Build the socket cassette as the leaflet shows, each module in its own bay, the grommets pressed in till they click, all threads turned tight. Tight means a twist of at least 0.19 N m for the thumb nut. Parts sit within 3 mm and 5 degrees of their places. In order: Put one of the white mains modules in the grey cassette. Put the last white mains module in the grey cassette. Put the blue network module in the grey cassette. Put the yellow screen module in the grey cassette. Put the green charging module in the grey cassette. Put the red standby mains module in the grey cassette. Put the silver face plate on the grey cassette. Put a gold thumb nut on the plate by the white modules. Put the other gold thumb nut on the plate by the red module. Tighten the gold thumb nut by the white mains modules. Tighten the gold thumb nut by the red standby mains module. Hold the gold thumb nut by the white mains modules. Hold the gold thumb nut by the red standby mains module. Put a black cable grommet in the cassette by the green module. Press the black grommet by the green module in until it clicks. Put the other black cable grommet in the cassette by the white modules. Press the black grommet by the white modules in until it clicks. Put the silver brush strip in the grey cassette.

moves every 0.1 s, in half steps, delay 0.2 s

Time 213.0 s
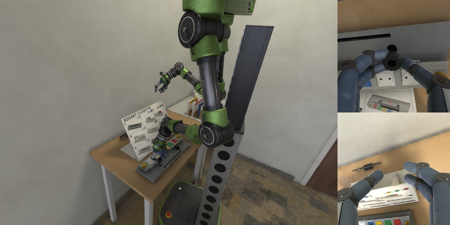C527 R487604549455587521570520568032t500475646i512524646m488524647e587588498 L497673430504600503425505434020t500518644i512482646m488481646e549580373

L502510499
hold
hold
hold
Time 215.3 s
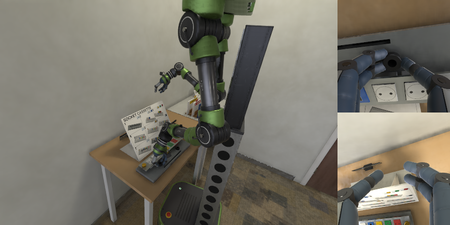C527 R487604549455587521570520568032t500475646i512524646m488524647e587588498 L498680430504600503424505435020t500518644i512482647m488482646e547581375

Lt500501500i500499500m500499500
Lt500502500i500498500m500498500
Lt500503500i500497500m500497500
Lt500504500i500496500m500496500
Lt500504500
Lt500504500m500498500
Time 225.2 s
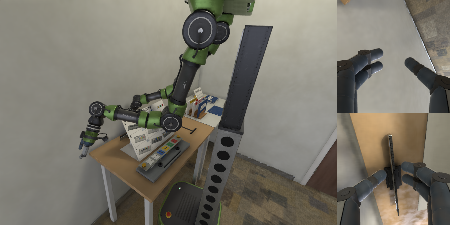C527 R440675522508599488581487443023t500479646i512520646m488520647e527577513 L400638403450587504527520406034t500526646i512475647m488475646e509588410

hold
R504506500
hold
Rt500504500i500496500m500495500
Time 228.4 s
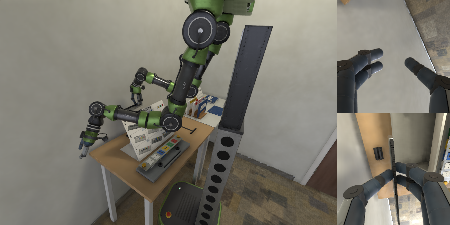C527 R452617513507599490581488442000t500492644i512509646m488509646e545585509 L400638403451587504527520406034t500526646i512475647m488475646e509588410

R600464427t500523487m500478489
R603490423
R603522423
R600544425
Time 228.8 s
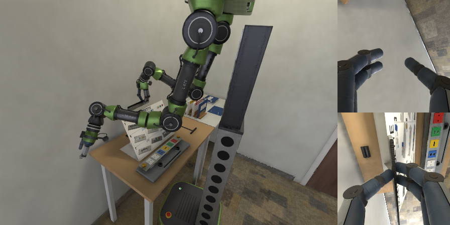C527 R465609503507599490581488442000t500492644i512509646m488508646e552587507 L400638403451587504527520406034t500526646i512475647m488475646e509588410

R595564429498500496500
R590576432
R585586436
R583592437
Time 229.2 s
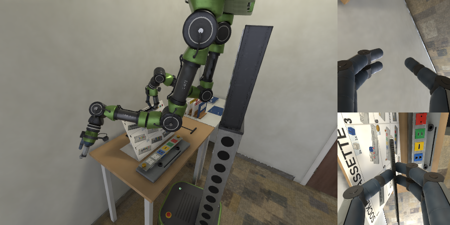C527 R483618488508599490580487442000t500492644i512509646m488508646e571590508 L400638403450587504527520406034t500526646i512475647m488475646e509588410

R582594440
R580594440
R581594442
R580592440498502501500
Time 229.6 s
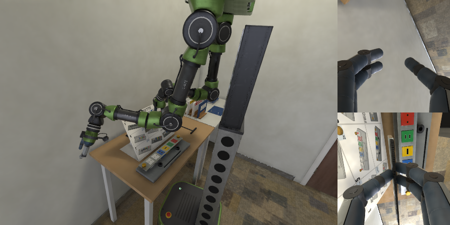C527 R495632479508599490580487442000t500492644i512509646m488508646e580589512 L400638403451587504527520406034t500526646i512475647m488475646e509588410

R582592440
R582590440
R585590441
R581590442
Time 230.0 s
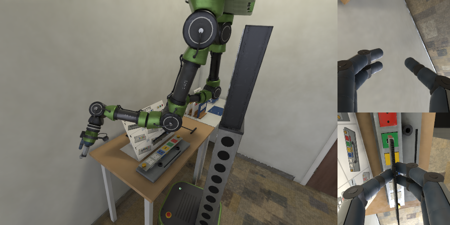C527 R509648468508599490580487441000t500492644i512509646m488508646e585589518 L400638403450587504527520406034t500526646i512475647m488475646e509588410

R574586446
R563578455
R544564466
R528550480
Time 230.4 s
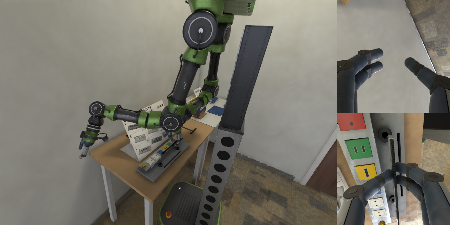C527 R523665458508599490580488441000t500492644i512509646m488508646e582589521 L400638403451587504527520406034t500526646i512475647m488475646e509588410

R514538491t500522488i500480489
R507530497
R504522498
R502514499
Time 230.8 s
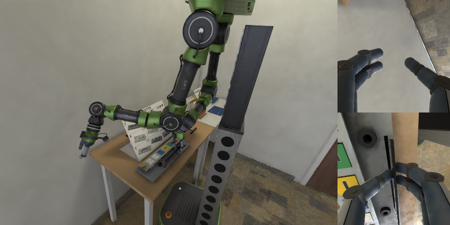C527 R527673455508599489580487441000t500492644i512509646m488508646e580589520 L400638403451587504527520406034t500526646i512475647m488475646e509588410

hold
hold
hold
hold
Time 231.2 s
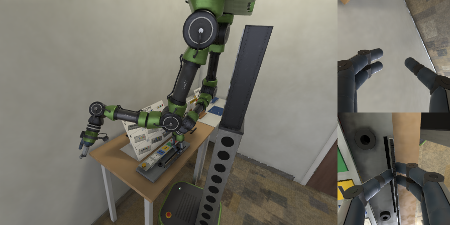C527 R527675455508599489580487441000t500492644i512509646m488508646e580589519 L400638403450587504527520406034t500526646i512475647m488475646e509588410

R501500502497498504500
R501500502494498505500
R499500503491498509500
R499498503491500509500
R499498503491500509500
R499498503490500507500
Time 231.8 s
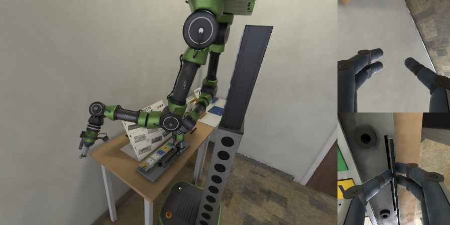C527 R526675455506599486581487442000t500492644i512509646m488508646e581589521 L400638403451587504527520406034t500526646i512475647m488475646e509588410

R499500503492498506500
hold
R501504502
R502508499
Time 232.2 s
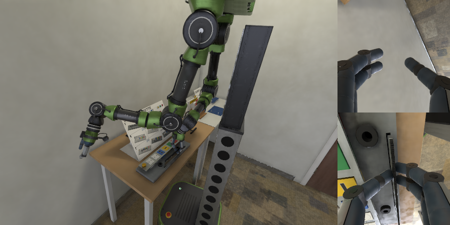C527 R526675455501598481582488444000t500492644i512509646m488508646e583588524 L400638403451587504527520406034t500526646i512475647m488475646e509588410

R503510501502500499500
R503510501504500498500
R503508501505500497500
R502508499506500495500
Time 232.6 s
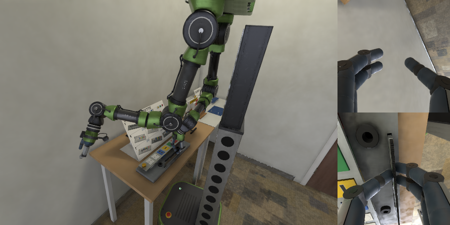C527 R526676455501598481582488444000t500492644i512509646m488508646e583588524 L400638403451587504527520406034t500526646i512475647m488475646e509588410

R502508499506500495500
R501508497506500495500
R502510499505500497500
R502510499
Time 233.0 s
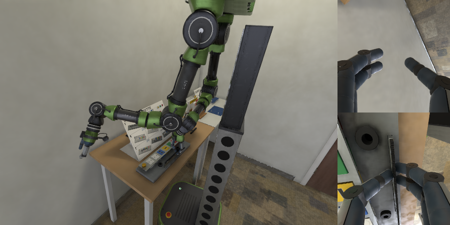C527 R526678455504599484581488443000t500492644i512509646m488508646e581589522 L400638403450587504527520406034t500526646i512475647m488475646e509588410

R502508499
hold
hold
hold
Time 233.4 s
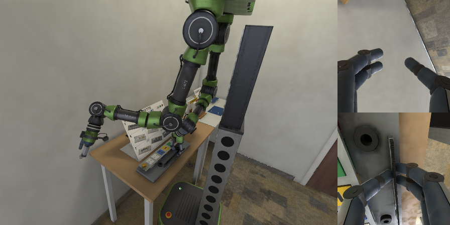C527 R526680455505599486581488443000t500492644i512509646m488508646e580589520 L400638403451587504527520406034t500526646i512475647m488475646e509588410

hold
hold
R501502502
Rt500521489m500478488
hold
hold
R503500501
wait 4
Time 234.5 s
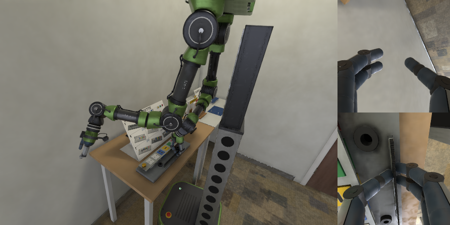C527 R525680455505599486581488443000t500492644i512509646m488508646e580589520 L400638403451587504527520406034t500526646i512475647m488475646e509588410

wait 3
Rt500515493i500485492m500484492
Rt500504498i500496498m500495498
Rt500499500i500501500m500501500
Rt500498500i500502500m500502500
Rt500497500i500503500m500503500
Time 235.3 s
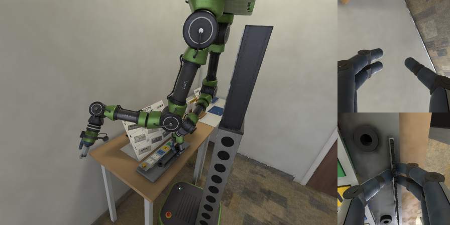C527 R526680455505599486581488443001t500491645i512510646m488509647e580589520 L400638403450587504527520406034t500526646i512475647m488475646e509588410

Rt500495500i500504499m500504499
Rt500491501i500506500m500507500
Rt500490501i500504500m500505500
Rt500490502i500503501
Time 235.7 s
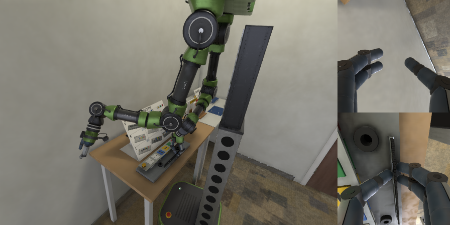C527 R526680455505599486581488443007t500489644i512513646m488513646e580589520 L400638403451587504527520406034t500526646i512475647m488475646e509588410

R502500499t500492502
R502498499t500493502
R501486502
R502466504498500501500
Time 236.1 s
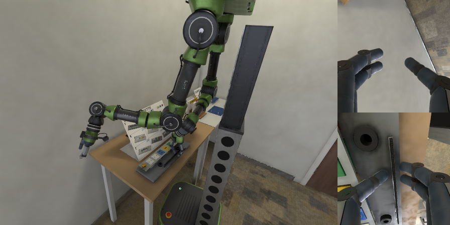C527 R526680455505599486581488443017t500482645i512517647m488517647e580589520 L400638403451587504527520406034t500526646i512475647m488475646e509588410

R510434511492500506500t500500501
R518406520486500513500t500504500
R533390533475500523500
R540382543467500529500
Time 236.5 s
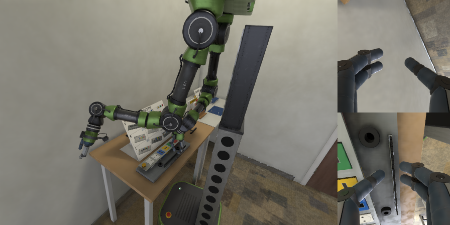C527 R526673456503599484581488443022t500478646i512517647m488517647e582588522 L399638403451587504527520406034t500526646i512475647m488475646e509588410

R545384550461500534500t500502499
R543390546461500534500
R535412537468500526500
R525438526476500520500
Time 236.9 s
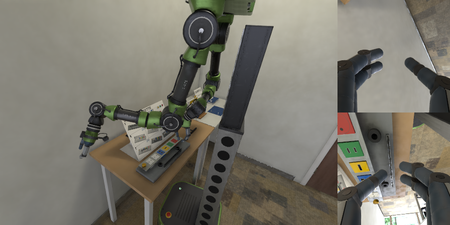C527 R532653463487593466583492445018t500481646i512517647m488517647e592582543 L400638403450587504527520406034t500526646i512475647m488475646e509588410

R512466512
hold
hold
hold
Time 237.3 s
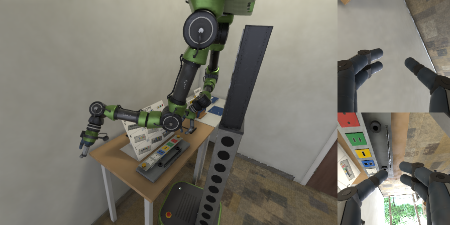C527 R535643467477586455584494446018t500482645i512517647m488517647e592572561 L400638404450587504527520406034t500526646i512475647m488475646e509588410

R504500500
hold
R503500501
hold
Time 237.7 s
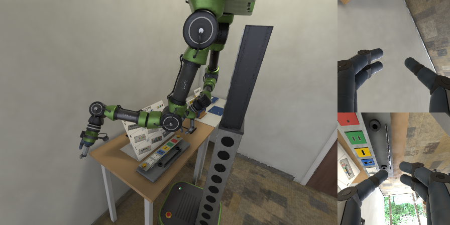C527 R535643467477586455584494446018t500482645i512517647m488517647e592572561 L400638403450587504527520406034t500526646i512475647m488475646e509588410

hold
hold
hold
hold
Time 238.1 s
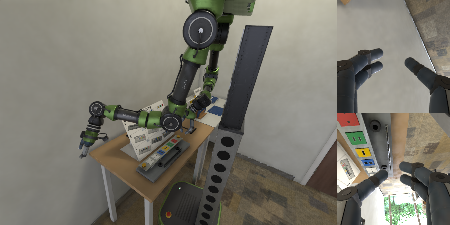C527 R535643467477586455584494446018t500482645i512517647m488517647e592572561 L400638403450587504527520406034t500526646i512475647m488475646e509588410

hold
hold
hold
hold
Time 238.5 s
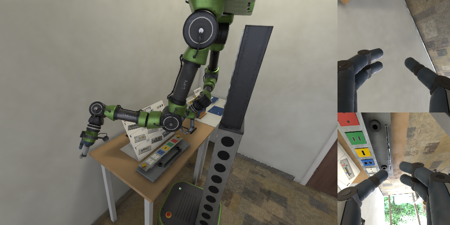C527 R535643467477586455584494446018t500482645i512517647m488517647e592572561 L400638403450587504527520406034t500526646i512475647m488475646e509588410

done
